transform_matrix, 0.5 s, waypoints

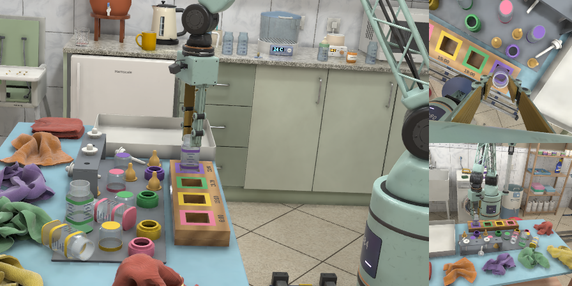R 623 -252 144, 0 1 -100, 36 -93 0, 44. Base. Camera 732 1453 683, -10 -95 -31, -99 8 8
matrix: 0.932 0.363 0.004 0.623 0.363 -0.932 0.006 -0.252 0.006 -0.005 -1.000 0.144; gripper: 0.044
base: 0.000 0.000 0.000

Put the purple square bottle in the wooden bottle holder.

matrix: 0.934 0.356 -0.001 0.623 0.356 -0.934 0.005 -0.252 0.001 -0.005 -1.000 0.132; gripper: 0.039
